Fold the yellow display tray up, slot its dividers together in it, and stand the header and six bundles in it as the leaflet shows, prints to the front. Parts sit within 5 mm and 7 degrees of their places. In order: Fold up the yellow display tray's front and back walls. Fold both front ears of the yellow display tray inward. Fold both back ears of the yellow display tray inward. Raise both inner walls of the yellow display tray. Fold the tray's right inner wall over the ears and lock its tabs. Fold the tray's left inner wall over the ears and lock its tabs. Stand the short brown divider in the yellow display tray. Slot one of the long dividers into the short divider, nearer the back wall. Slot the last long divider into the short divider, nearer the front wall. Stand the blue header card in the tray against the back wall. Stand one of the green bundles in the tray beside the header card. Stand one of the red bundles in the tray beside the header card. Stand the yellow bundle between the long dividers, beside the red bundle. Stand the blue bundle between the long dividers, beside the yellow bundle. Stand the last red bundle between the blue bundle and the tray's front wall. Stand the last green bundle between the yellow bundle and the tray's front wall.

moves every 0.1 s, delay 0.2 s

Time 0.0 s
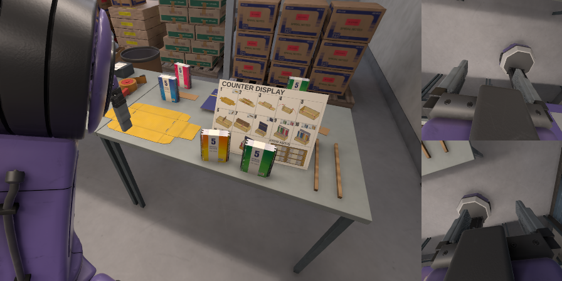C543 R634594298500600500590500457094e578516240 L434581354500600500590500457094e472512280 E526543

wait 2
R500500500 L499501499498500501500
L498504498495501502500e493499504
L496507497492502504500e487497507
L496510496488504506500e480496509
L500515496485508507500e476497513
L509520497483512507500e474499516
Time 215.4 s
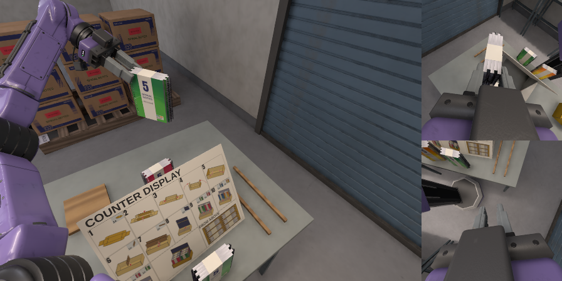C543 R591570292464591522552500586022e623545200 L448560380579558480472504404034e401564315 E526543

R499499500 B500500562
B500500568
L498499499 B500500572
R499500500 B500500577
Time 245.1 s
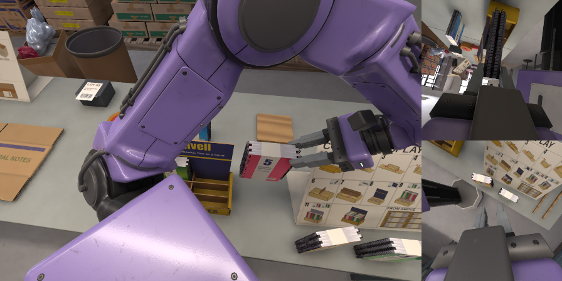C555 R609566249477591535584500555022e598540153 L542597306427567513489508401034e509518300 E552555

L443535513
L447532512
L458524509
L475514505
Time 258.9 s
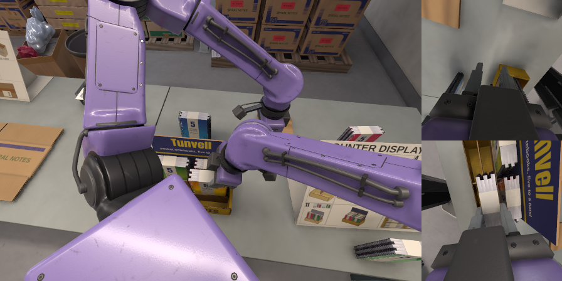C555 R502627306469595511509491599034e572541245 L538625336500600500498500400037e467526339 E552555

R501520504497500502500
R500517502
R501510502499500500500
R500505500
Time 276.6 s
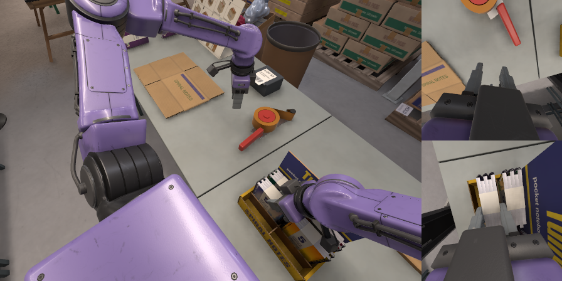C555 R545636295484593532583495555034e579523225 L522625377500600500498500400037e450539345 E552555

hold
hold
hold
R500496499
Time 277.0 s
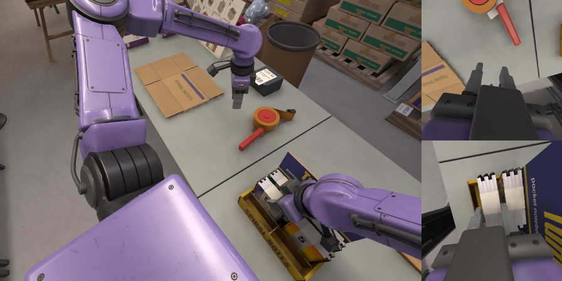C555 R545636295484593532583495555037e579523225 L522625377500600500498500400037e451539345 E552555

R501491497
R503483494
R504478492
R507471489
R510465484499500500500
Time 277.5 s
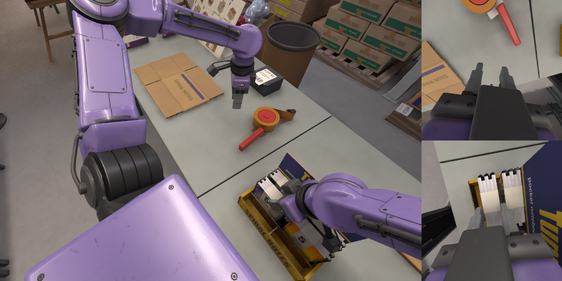C555 R546634294484593532583495555037e580522223 L522625377500600500498500400037e451539345 E552555

R519460477498500499500
R528458469497499499500
R535457464497499498500
R539458461497498498500
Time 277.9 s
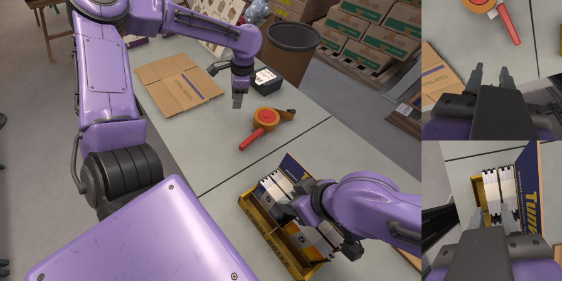C555 R549623289485594532583495555037e584519212 L522625377500600500498500400037e451539345 E552555

R540458459496498498500e516508431
R540458459496498498500e512512433
R541458459496499498500
R541458459496499498500
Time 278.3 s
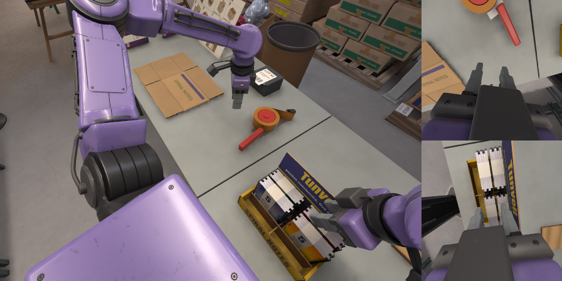C555 R561609277486595529582495557037e591519190 L522625377500600500498500400037e450539345 E552555

R540458459496499498500e506523446
R540457460496498498500e511532452
R542458460495498498500e514538459
R545461459495499497500e509534465
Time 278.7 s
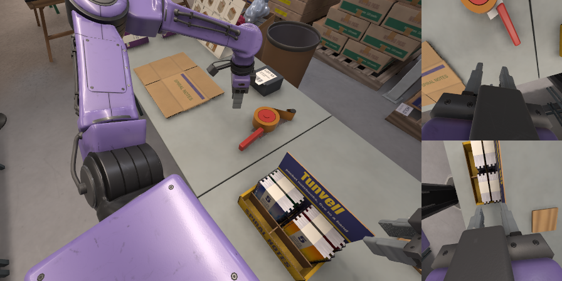C555 R575594264488596526581495558037e593524169 L522625377500600500498500400037e450539345 E552555

R548467458495499497500e507533470
R551475457495499497500e503529473
R554486458495499497500e502527477
R558499459495499497500
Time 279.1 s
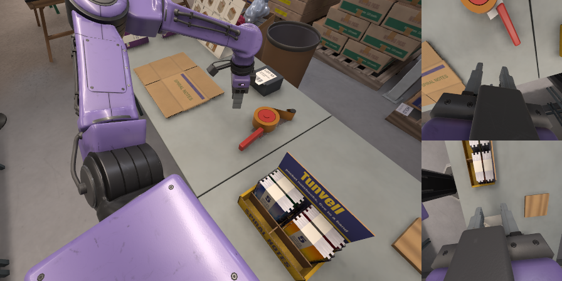C555 R589581251490597522580495560037e597536155 L522625377500600500498500400037e450539345 E552555

R559512462495499497500
R559523465495499498500
R558530468495499498500
R557533470496499498500
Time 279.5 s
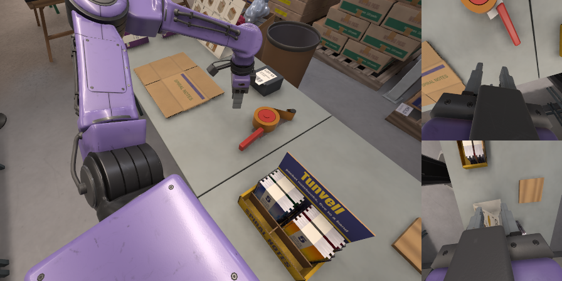C555 R607579238492598517579496561037e598545148 L522625377500600500498500400037e450539345 E552555

R556535470496499497500
R556536470496499497500
R556536470496499497500
R556537470496499498500
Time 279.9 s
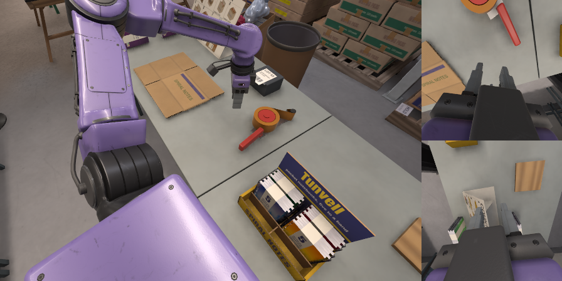C555 R626589228493599513578497562037e598553145 L522625377500600500498500400037e450539345 E552555

R556537470496499497500
R557536470496499497500
R557536470496499497500
R556536470496499497500
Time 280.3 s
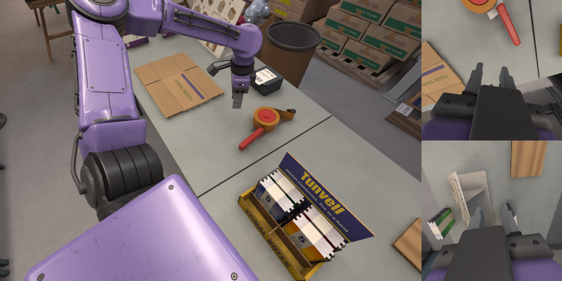C555 R642599219495599510577498563037e600557145 L522625377500600500498500400037e450539345 E552555

R556536470496499497500
R556536470496499497500
R555534471496499497500
R551532473497499497500
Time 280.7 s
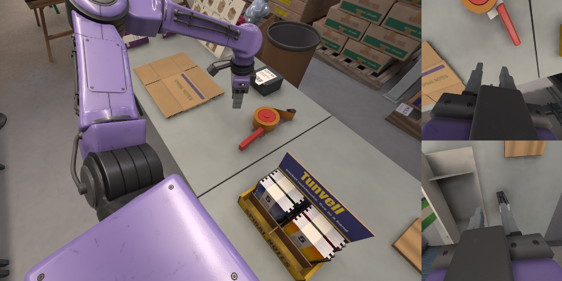C555 R662612209497600505576499565037e603558149 L522625377500600500498500400037e450539345 E552555

R540525479497499497500
R524515487
hold
hold
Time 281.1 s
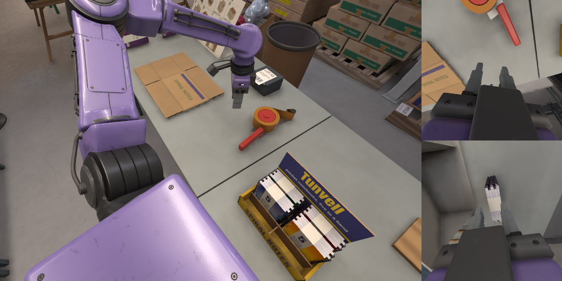C555 R679623200499600502575500566037e607558157 L522625377500600500498500400037e450539345 E552555

R501500500500500499500
hold
hold
R501511500500500500523
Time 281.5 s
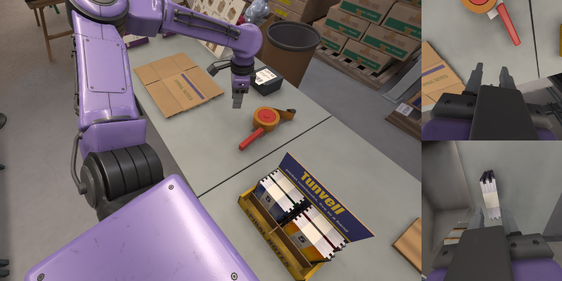C555 R682624199500600501575500566037e608559159 L522625377500600500498500400037e450539345 E552555

R501521500
R501529499
R501530500499499500500
R501526500e503510503
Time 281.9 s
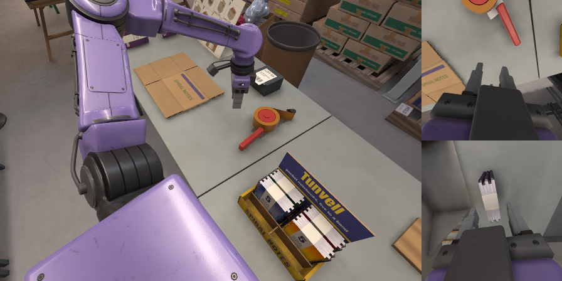C555 R682628199500600501575499566060e609559159 L522625377500600500498500400037e451539345 E552555

R500521500
R500513500
hold
hold
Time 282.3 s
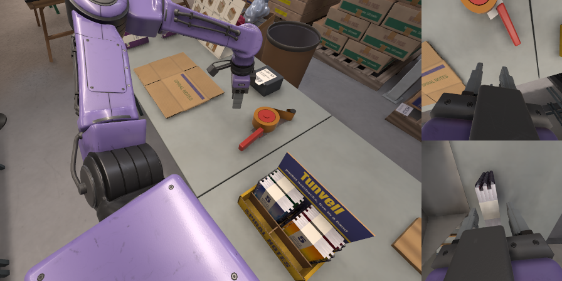C555 R682637199500600500575500567060e610563161 L522625377500600500498500400037e450539345 E552555

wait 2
Re500505498
Re499511495
Re499515494
Re499516494
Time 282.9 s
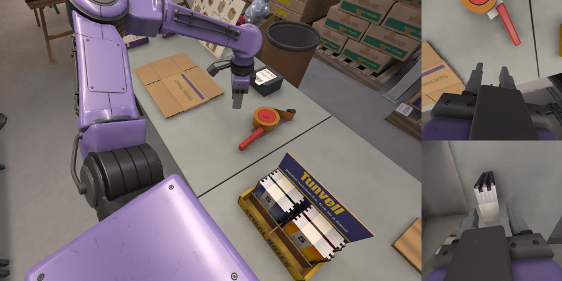C555 R682638199500600500575500567060e610563161 L522625377500600500498500400037e450539345 E552555

Re499515495
Re499516495
Re500517496
Re499518497 Le500500500
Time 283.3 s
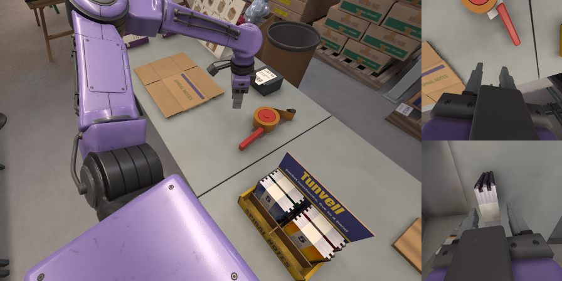C555 R682638199500600500575500567060e610568159 L522625377500600500498500400037e450539345 E552555

Re498517498
Re499516499
Re498517499
Re499516500
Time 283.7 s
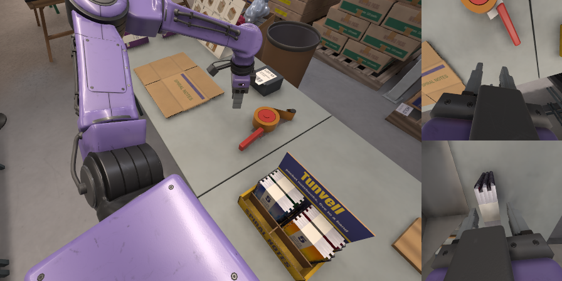C555 R682638199500600500575500567060e609574158 L522625377500600500498500400037e450539345 E552555

Re498515500
hold
hold
hold
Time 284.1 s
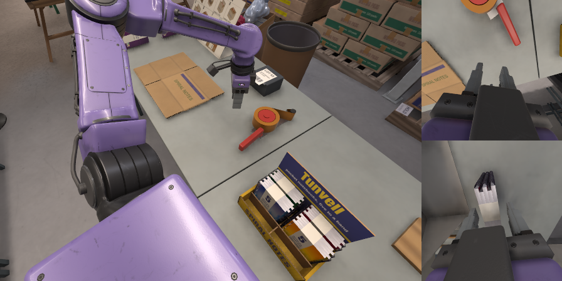C555 R682638199500600500575500567060e609579158 L522625377500600500498500400037e450539345 E552555

hold
hold
R499499499500500500460
R499499499500500500460
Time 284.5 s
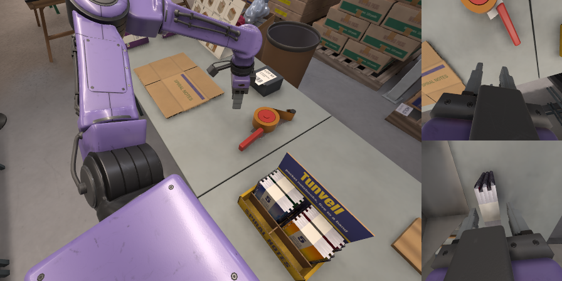C555 R682638199500600500575500567060e609581158 L522625377500600500498500400037e451539345 E552555

R499499499500501500460
R499499500500500500490
R499499500500500500490
R499497500500500501490
R499487501
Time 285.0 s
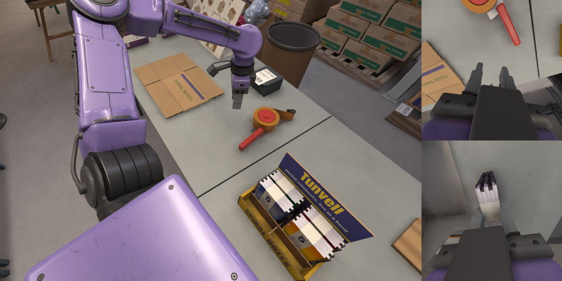C555 R682638198500600500575500566034e609581157 L522625377500600500498500400037e450539345 E552555

R497474502
R486463509501500499500
R473456515
R461453522501501499500
